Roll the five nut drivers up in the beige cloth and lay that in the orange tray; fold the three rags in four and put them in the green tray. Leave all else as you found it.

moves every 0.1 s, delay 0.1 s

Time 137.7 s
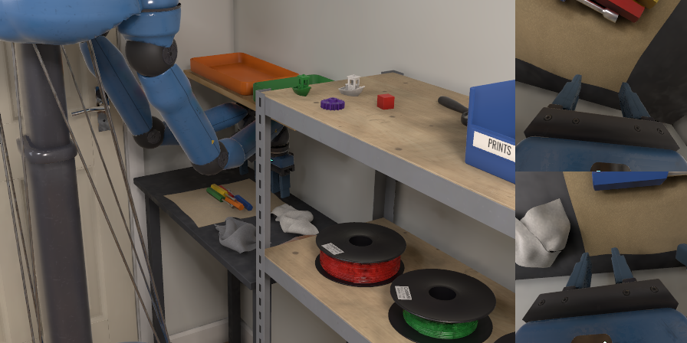C521 R514719763506600503446501584037e467661696 L494719800505600502442501581068e420668764

R500502507500503501500 L503501504501507501500
R499501503 L501500501
hold
hold
hold
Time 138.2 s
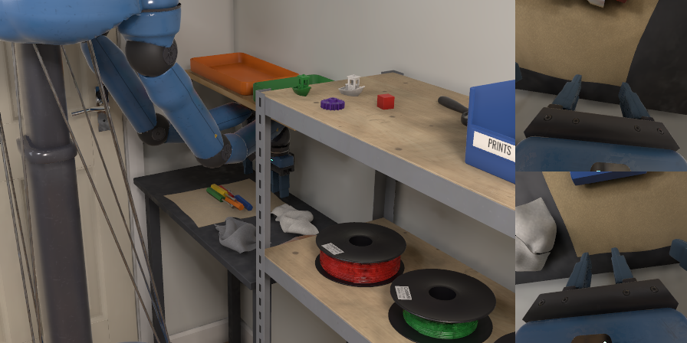C521 R514720766505600502449500586037e468659698 L495720801504600503450500586068e421667765

R500502499500500501500 L501503501499500500470
R500506500499500502500 L501506501499500501500
R501509500498500502500 L502509501499500502500
R501511500498500502500 L502511501498500503500
R500510500499500502500 L501510500
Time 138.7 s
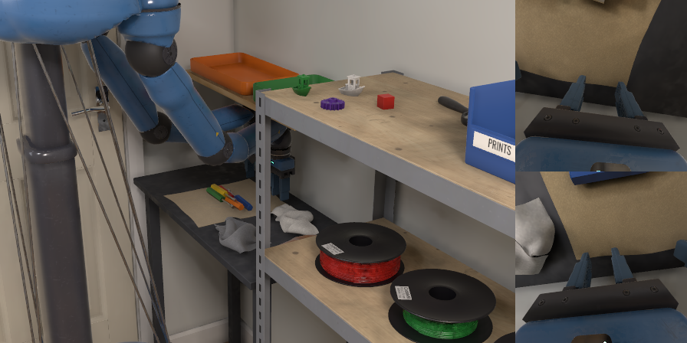C521 R515724766501600500450501586037e470658700 L496724802501600500450500586040e424666766

R499506500 L500506500500500501500
R499503499
L500500500500500500500
hold
hold
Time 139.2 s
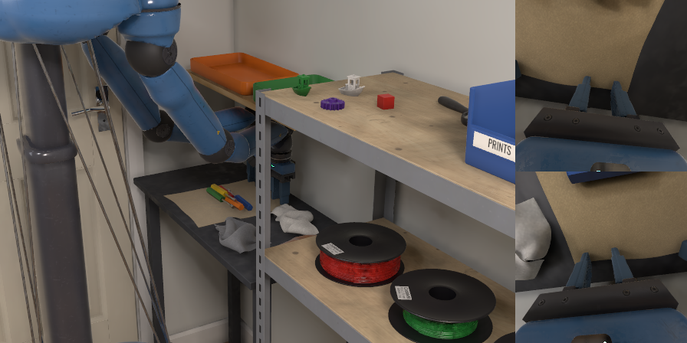C521 R514726766501600500449500586037e470657700 L496726802500600500450500586038e424665766

R500500500500500501500
R500501500
R500501500 L499501499
R500501500
R500502500
L500501500
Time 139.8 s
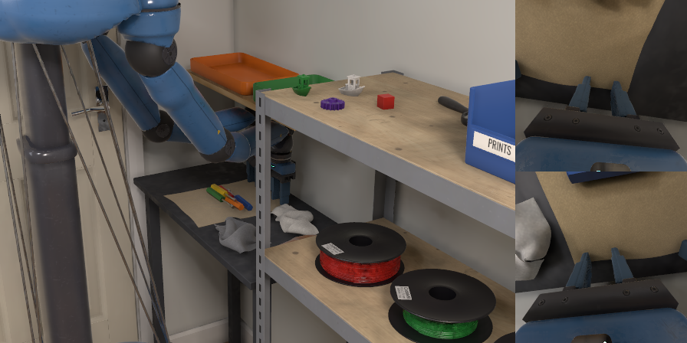C521 R514726766500600500450500586037e470657701 L496726802500600500450500586038e424665766

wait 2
R500502500500500500494 L500501500500500500494
R500503500
hold
R500502500500500500494 L501502500500500500494
R500503500
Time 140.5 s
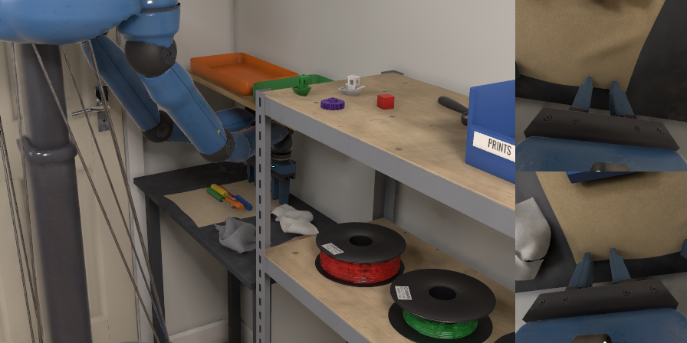C521 R514726766500600500450500586027e470657701 L496726802500600500450500586026e424665766

R500503500500500500494 L500501500500500501494
hold
R500503500500500500494 L500502501500500500494
hold
R500503500500500500494 L500502501500500500495
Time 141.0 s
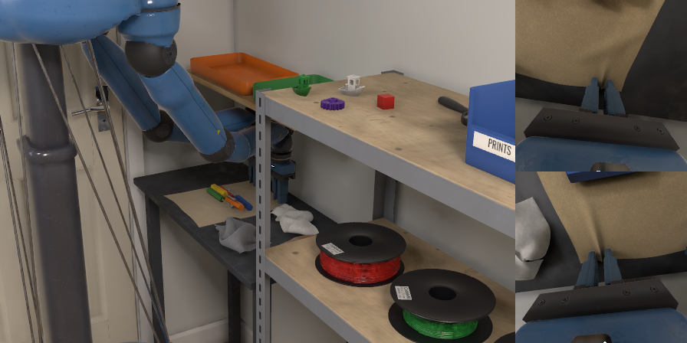C521 R514726766500600500450500586016e470657701 L496726801500600500450500586015e424665766

hold
R500503500500500500497 L500501501500500500497
hold
R500503499499500500497 L499502501500500500497
hold
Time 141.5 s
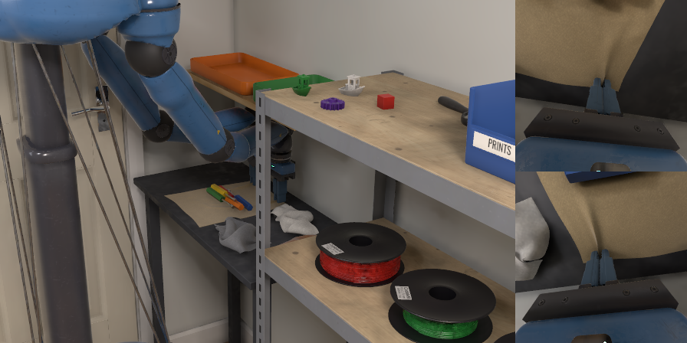C521 R514726767500600501449500586002e470657701 L496726801501600499450501586002e424665766

hold
L499502502
R500504499500500500497 L500502501
R500504500 L501502500501500501504
R499503501499500500500 L501502499
R498503502499500500504 L501502498
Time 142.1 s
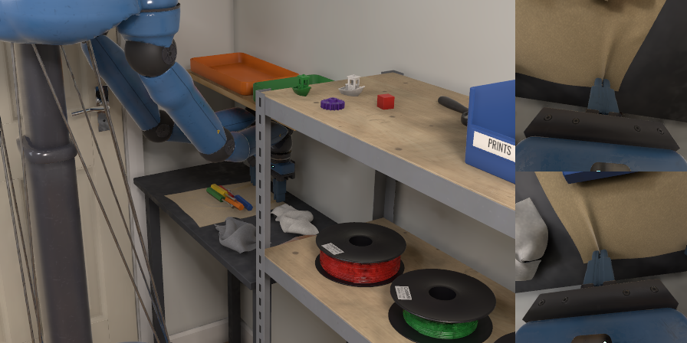C521 R514726767500600501449500586002e470656701 L496726801500600500450500586002e425665766

R498503503 L502502498
R498503504 L502502497
R497503504 L502502496
R497503504 L502502496
R498503503 L502502497
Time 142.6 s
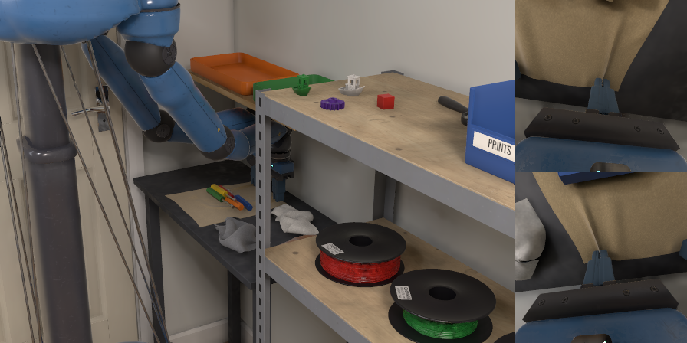C521 R513726768500600500449500586002e470656703 L497726799500600501450500586002e425665765

R498503502
L501502499
hold
R499503501
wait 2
R498500500501500499500 L499500499500500498500
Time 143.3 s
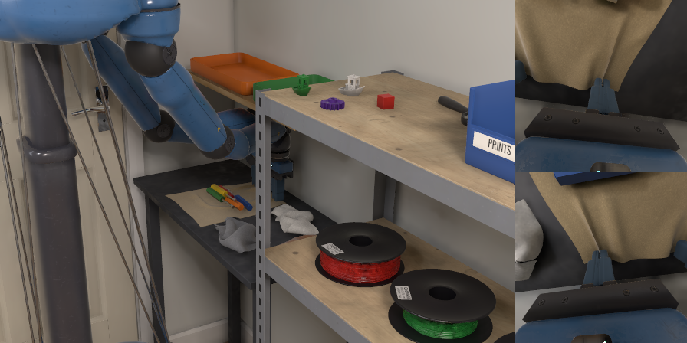C521 R513726769500600500449500586002e470655703 L497726799500600500450500586002e425665765

R497497500502500497500 L498497499501500496500
R496492498504500494500 L496492498503500494500
R495487496506500492500 L494487497505500492500
R493486495507500491500 L492485495506500490500
R492486494507500490500 L490486495506500489500
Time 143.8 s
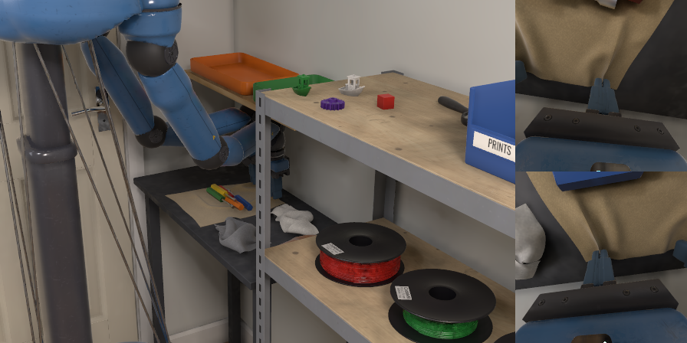C521 R511722768510599507449499586002e463664694 L495722798511599506450500586002e415671760

R491488494507500490500 L490488496506500489500
R491489494508499490500 L490489496506500489500
R491490494508499490500 L489490495506500489500
R490490493508500490500 L489490494505500489500
R489490493508499490500 L488490494505500489500
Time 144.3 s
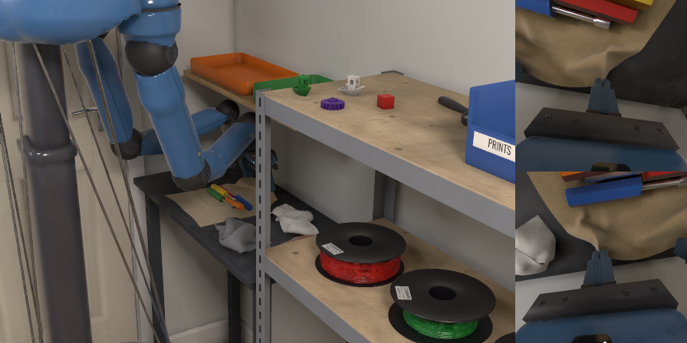C521 R506716765529593521448496585002e452672680 L489715795532593517450501587002e397676752

R488491492508499491500 L486491493506500489500
R487493492508499491500 L485493492506500489500
R486494491509499491500 L485494492506500489500
R485494490509498490500 L484494491506501489500
R484494489508498490500 L483494490506501489500
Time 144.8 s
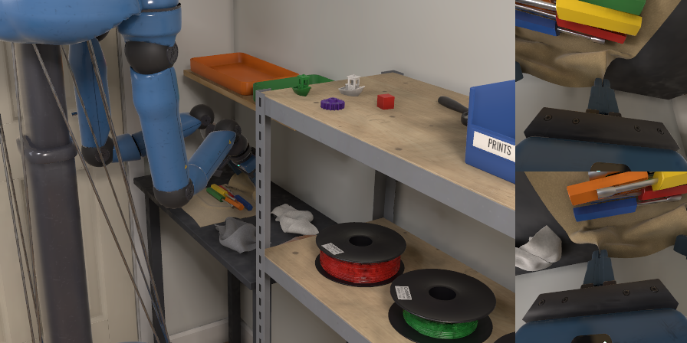C521 R499711760544582536446492584002e442676664 L481711791550582526451503587002e377677744

R484496489508498491500 L482496490506500489500
R483498490509498491500 L481498490505500489500
R481501489509497491500 L481501489505501489500
R481503488508497491500 L480503489506501489500
R481506488508497492500 L479506488505501490500
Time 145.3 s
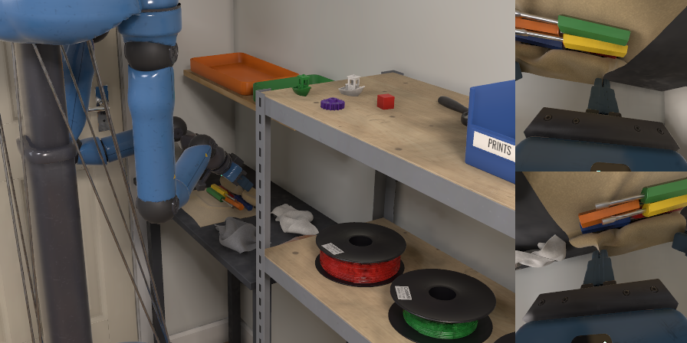C521 R489710754556566550440490579002e437676645 L471710785567567533452504588002e356671735

R480509488508497492500 L480508488505501490500
R481511489507497493500 L482511489505501491500
R483511490506497494500 L483512490504501493500
R488509493504498496500 L488509493502500495500
R493506496502499497500 L493506495501500497500
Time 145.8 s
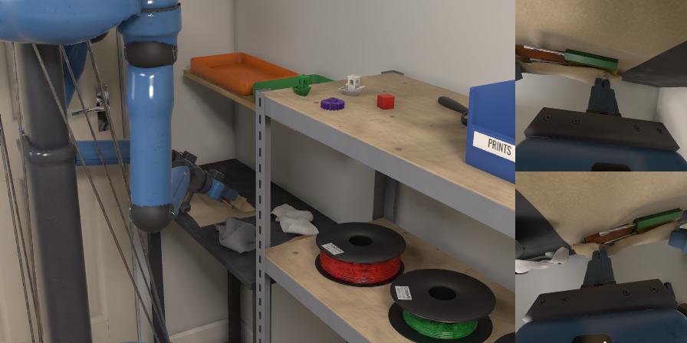C521 R479715748561551561435488575002e437674633 L461715779577552537454504589002e342665732

R497503498 L497503498
hold
L500500500500500500500
hold
R500500500
R499501499 L498501499
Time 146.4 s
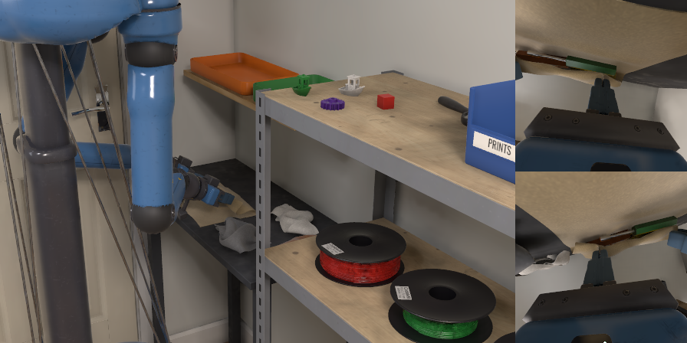C521 R477716747561549562434489574002e438674632 L460716779578550538454504589002e341664732

R497503498 L497503498
R496505497 L496505497
R495506497 L495506497
R495505498 L495505497
R497504498 L497503498
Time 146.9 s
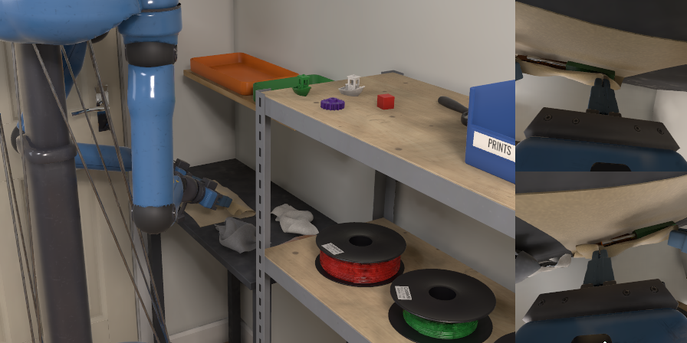C521 R475719746562549562434489574002e438674631 L457718777578550538454504589002e339664733

R498502499
L499501500
hold
hold
R500500500500500500528 L500500500500500500528
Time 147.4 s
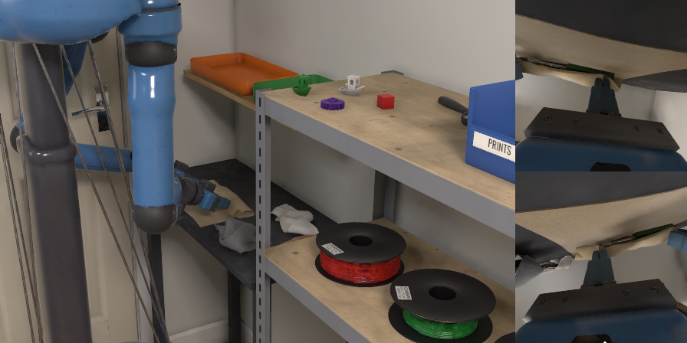C521 R475719746561549562434489574002e438674631 L457719777578550538454504589002e339663733

hold
hold
hold
hold
hold
hold
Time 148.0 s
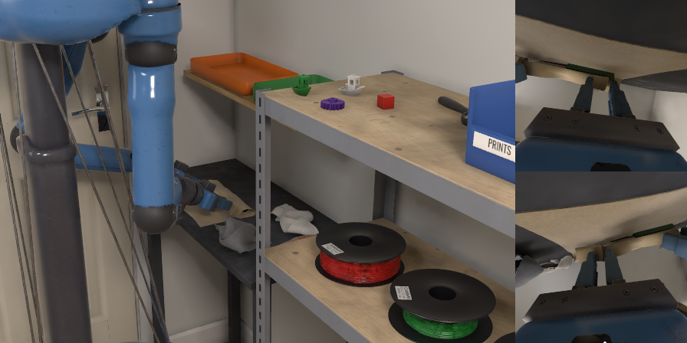C521 R475719746561549562434489574030e438674631 L457719777578550538454504589030e339663733

hold
hold
hold
R498499499500500502500 L498499499499500501500
R496498497499500503500 L496498498498500503500
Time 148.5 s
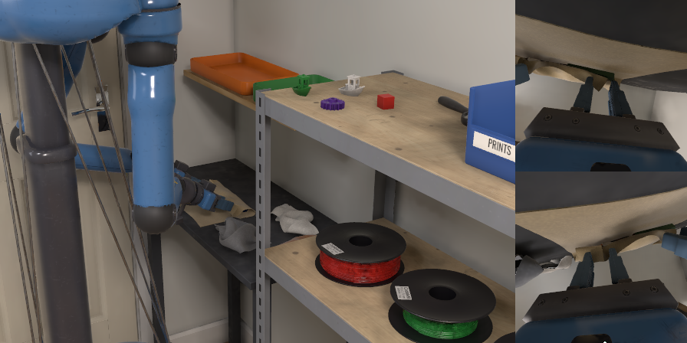C521 R474719745561550562434488574030e438674631 L457719777577551537454504589030e339663732

R494497496497499505500 L494497496498501505500
R492496496495499507500 L492497495497501507500
R494496496493499508500 L493495496497502510500
R496495498491497508500 L496494497497504512500
R499493500490495507500 L500494498498505513500
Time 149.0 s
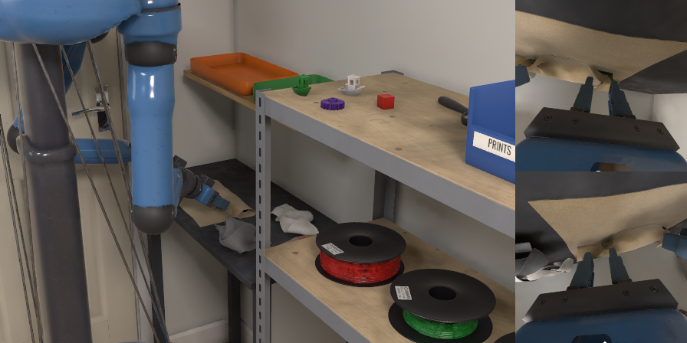C521 R471717743552563557434488574030e438674630 L453717775569565532457502590030e338663731

R500493501489495507500 L501494499499505513500
R500495501492496505500 L500495499499504511500
R500496501495497503500 L500497499499503507500
L500498499499501504500
hold
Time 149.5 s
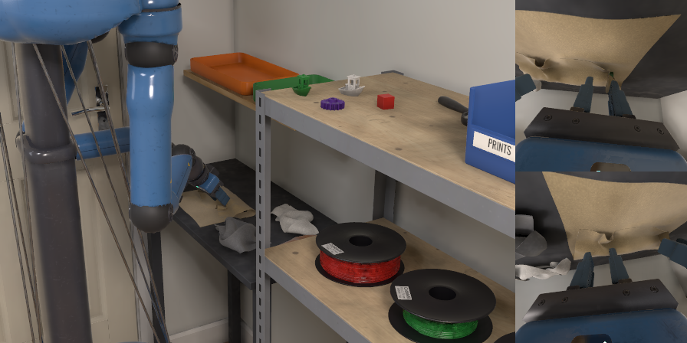C521 R471714744543574552430491570030e436675634 L453715774559576526463496593030e343666732

L500500500500500500500
hold
hold
R500499500 L500499500
R500495500e500495501 L500495500e500495500
R500487500e500487501 L500487500e500487500
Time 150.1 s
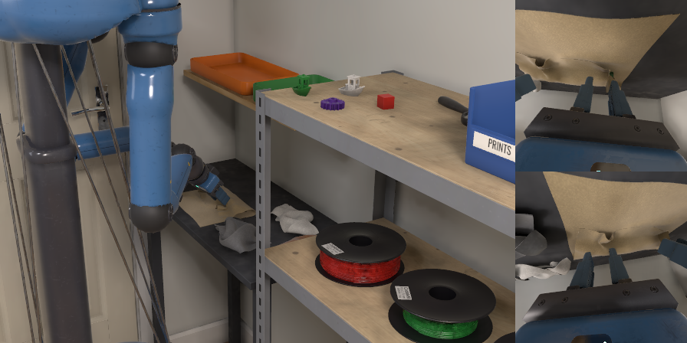C521 R471714744543574552430491571030e436674634 L453714774559576526463496593030e343665732

R500479500e500481501 L500479500e500481500
R500475500e500480501 L500475500e500479500
R500476500e500480501 L500476500e500480500
R500479500e500480501 L500479500e500480500
R500482500e500480500 L500482500e500480500
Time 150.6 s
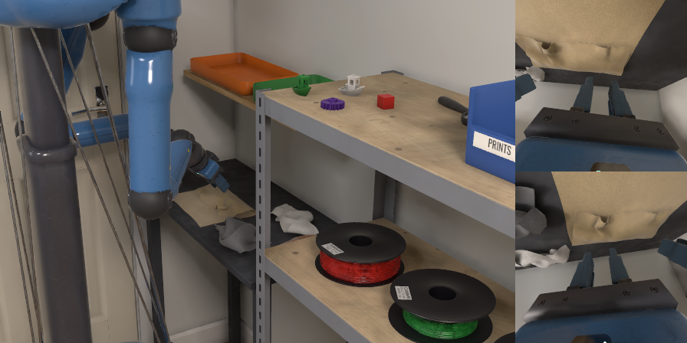C521 R471702744543574552430491571030e436663635 L453702774559576526463496593030e343654732

R500488500e500482500 L500489500e500482500
hold
hold
hold
hold
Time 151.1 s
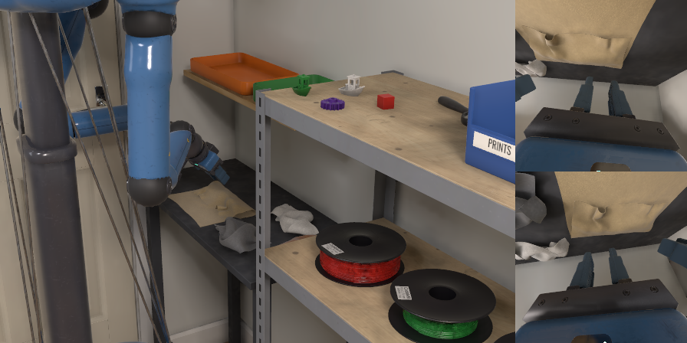C521 R471698744543574552430491571030e436659634 L453699774559576526463496593030e343649732

hold
R500501500498498500540 L501500500501502501540
R501502501496495500540 L502501501501505503540
R503502502495492500540 L503502503502509506540
R505503502493489500540 L503503504503512508540
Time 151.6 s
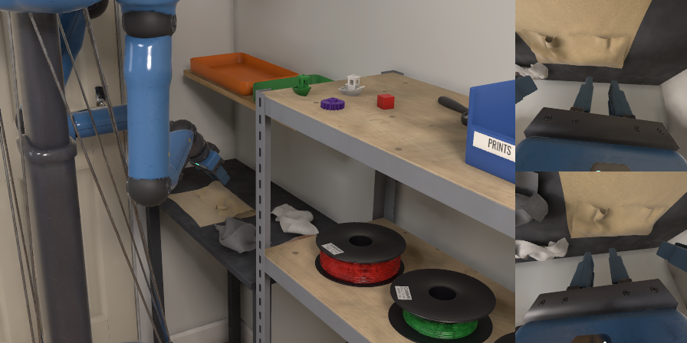C521 R472699744539577551425495566036e436659636 L454699775557578523471493595030e346651731

R505504503491487499540 L504504504503513509540
R505505503491486499535 L504505504504514509540
R505505502491486499500 L504505505504515510528
R505505502490486499500 L504505505503515510500
R506505502490486499500 L505504505504514509500
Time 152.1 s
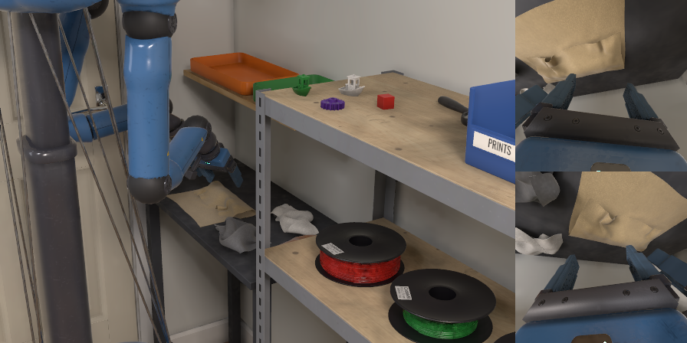C521 R475702746527585545410506543086e435660643 L456702777548587514500483599086e357655733

R506504502490486499500 L504504504504514510500
R505504501490486499500 L504504504504514510500
R505505502491486499500 L504504505503514509500
R505505503492486500500 L504505504502515509500
R504505503493486500500 L504505502502516508500
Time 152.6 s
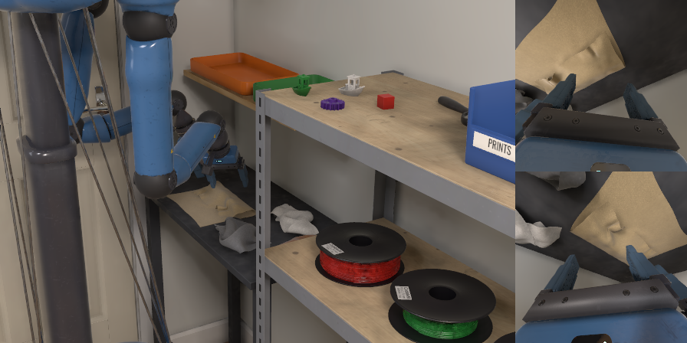C521 R478704747517592536402512515086e438661652 L459704780535593509531480593086e368659738

R503505503493485500500 L505505501501516507500
R502505504494484501500 L505505500500516506500
R502506505495484501500 L505506500500516506500
R502506504495484501500 L505506500500516506500
R502505504494484501500 L505505500500517506500
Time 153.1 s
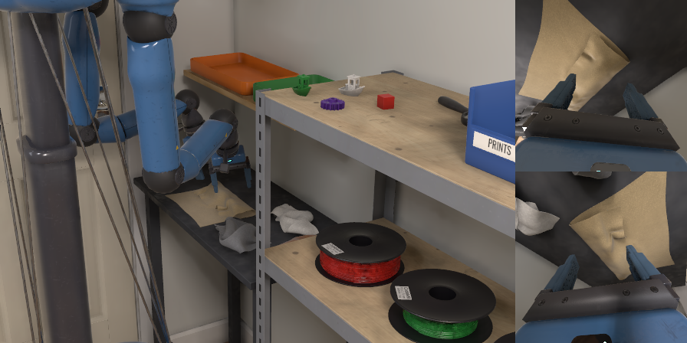C521 R479708749506596529402511483086e442660660 L461708780525597500561484578086e377660743

R502505504494484501500 L505505500500517506500
R502506505495484501500 L505506500500516506500
R502506505495485501500 L504506499500516506500
R500508506495487501500 L505507497500514506500
R498509508496490502500 L506509494499510505500
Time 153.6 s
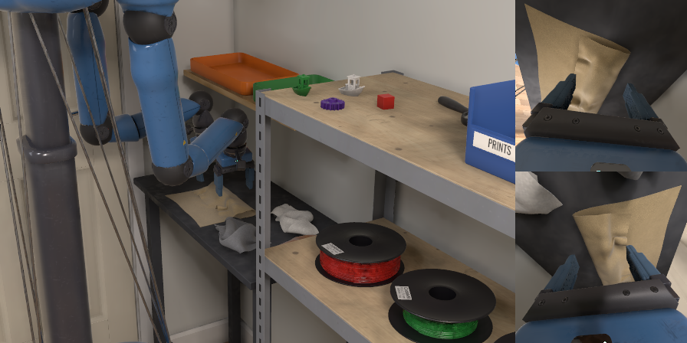C521 R480712752497598519411506455086e446659669 L464711779512599494583493555086e386661747

R497508508497494502500 L505509493499506503500
R497507506499497501500 L504507494500503502500
R497504503 L502504496
R498500501500500500500
L500499500
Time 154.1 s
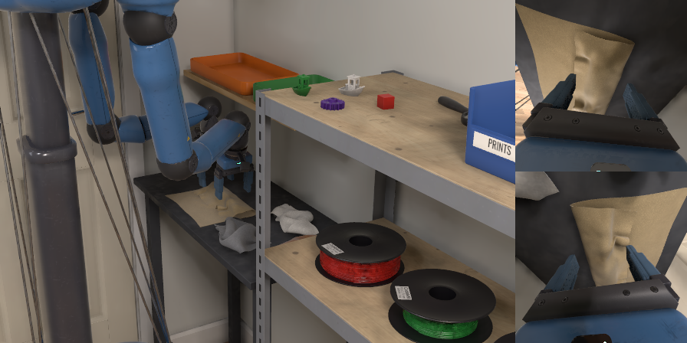C521 R479715755494598516414503449086e448658673 L466715777508599493587496550086e388661748

hold
hold
hold
R501503500500501501500 L502503501499501501500
R502507501499503502500 L503507502499502501500
R502511502499503502500 L504511502499503502500
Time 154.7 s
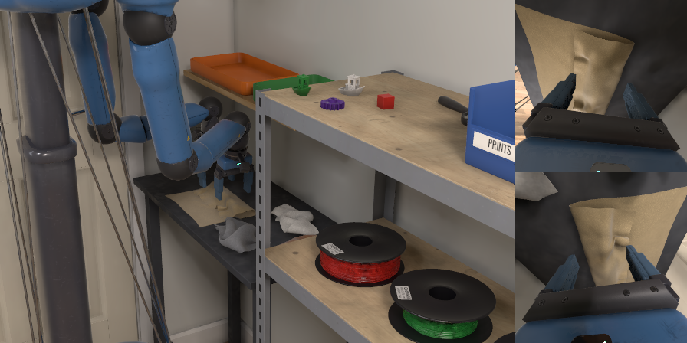C521 R479716755492598516413501451086e449658674 L467716777507599492587498549086e390660749

R502515501499502501500 L504514502499503502500
R501516500499502501500 L502516501
R500515500 L501515501
R500511500 L500511500
R500506499 L499506500
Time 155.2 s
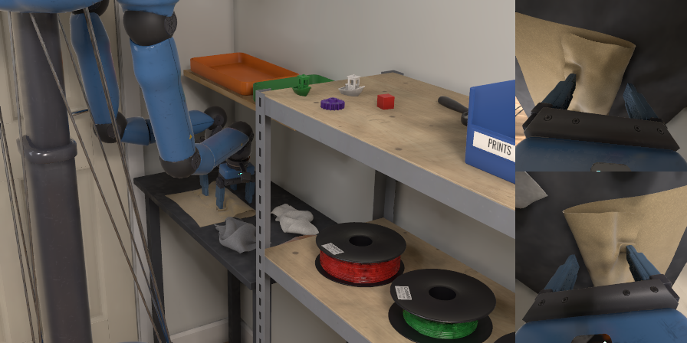C521 R479724755491599515412499453086e449657675 L468724778505599491589500546086e392660750

R500502500 L499503500
L500501500
hold
R500500500
R500500500500500500496 L500499500500500500496
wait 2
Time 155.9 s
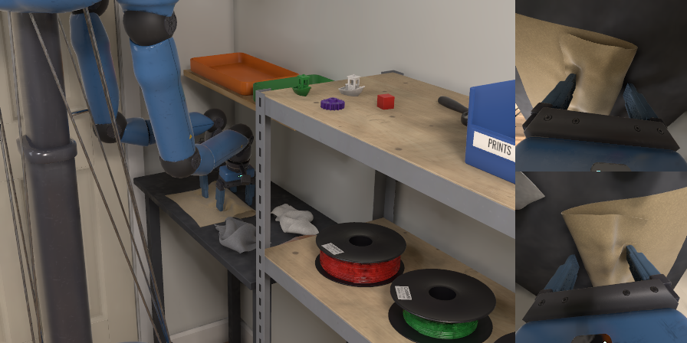C521 R479725755491599515412499453086e450657675 L468725778505599491589500546086e392660750

hold
R500500500500500500496 L500500500500500500496
hold
R500499500500500500496 L500500500500500500496
hold
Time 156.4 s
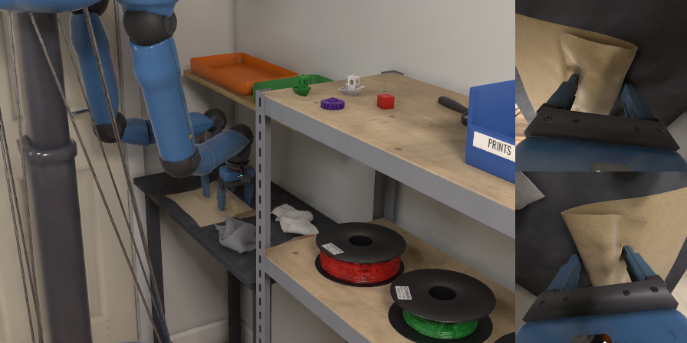C521 R479725755491599515412499453074e450657675 L468725778505599491589500546074e392660750

R500500500500500500496 L500500500500500500496
hold
R500500500500500500496 L500499499500500500496
hold
R500499499500500500496 L500500500500500500496
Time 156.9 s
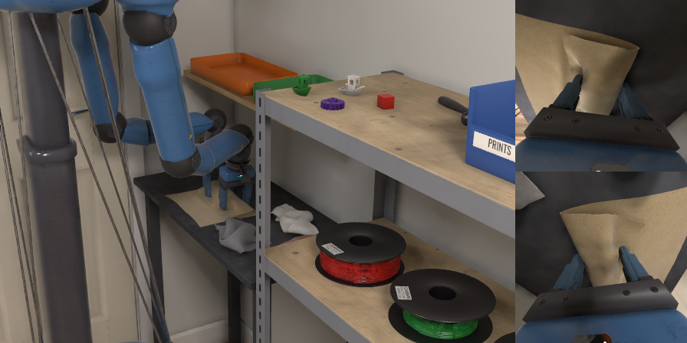C521 R480725755491599515412499453066e450657676 L468725778505599491589500546066e392660750

hold
R500500500500500500496 L500500500500500500496
hold
R499500500500500500496 L500499500500500500496
hold
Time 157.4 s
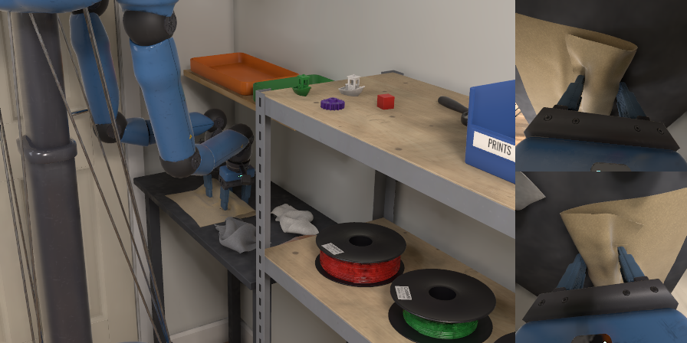C521 R480725755491599515412499453054e449657675 L468725778505599491589500546056e392660750

R500500500500500500496 L500500500500500500496
hold
R500500500500499499496 L500499500500500500496
hold
R499500499500500500496 L500499500500500500496
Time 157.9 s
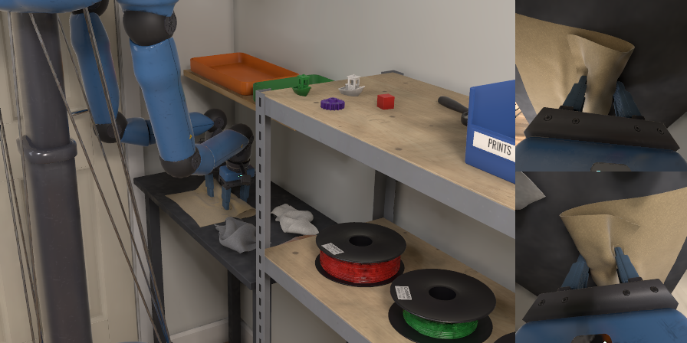C521 R480725755492599515412500453048e449657675 L468725778505599491589500546049e392660750

hold
R499500500500500500496 L501500500500499499496
hold
L500500500500500500500
L500500501500500500496
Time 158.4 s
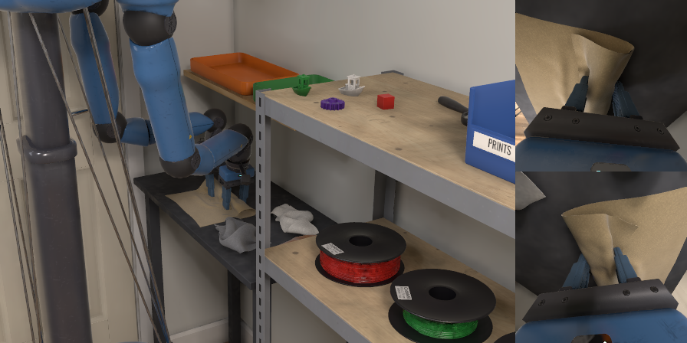C521 R480725755492599515411500454045e449657675 L468725778505599491589500546045e392660750

hold
R500500499501499500496 L501499500500499500496
R500499499
R500499499500499500496 L500500500500500500496
hold
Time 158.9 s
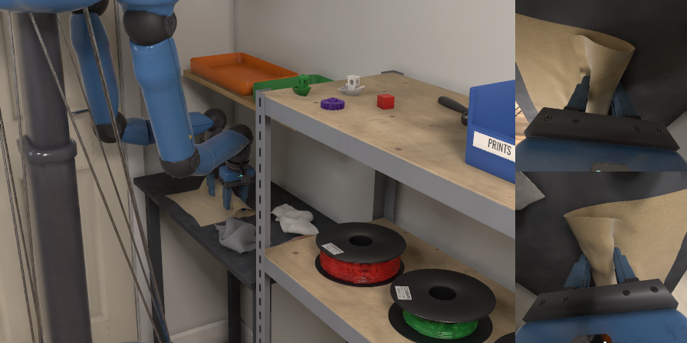C521 R480725755492598515411500453041e449657675 L468725778505599491589500547041e392660750

R499500500
R499499500501500498500 L501500501502500497500
R500497500503499495506 L502498501504500494500
R500495500505499491500 L502495501505500490500
R501493501507499487500 L502494501507500487500
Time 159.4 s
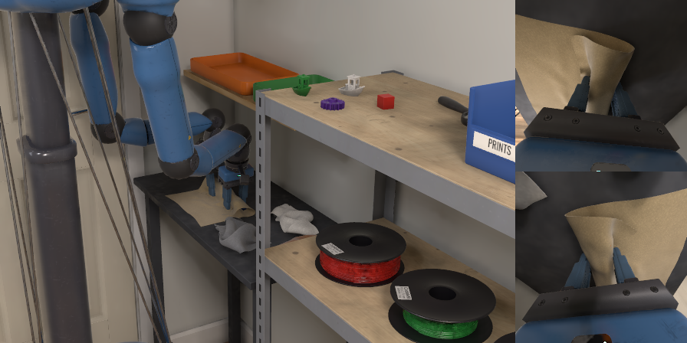C521 R480724755498598518411506454040e447658672 L468724778511599494588493546040e388661748

R501492501508499486506 L502493501508500485506
R502492501508500485506 L502493500508500485506
R503493502508500485506 L502493501508500485500
R503493502508500486506 L502494501508500485500
R502493501508500486506 L501494501507500486506
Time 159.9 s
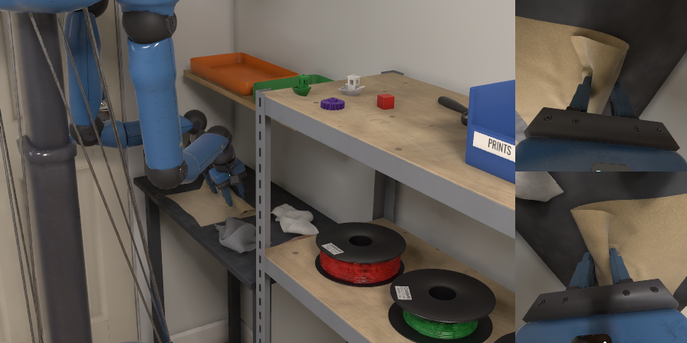C521 R481721756524592532418536456029e441660661 L470720779538592508582463543033e373660742

R502494501508500485506 L502494501507500486500
R502495501508500485506 L502495501508500485496
R502495501508500486506 L502495501508500485500
R502495501508500486506 L502496501508500486496
R502497501507500488506 L501497501507500488500
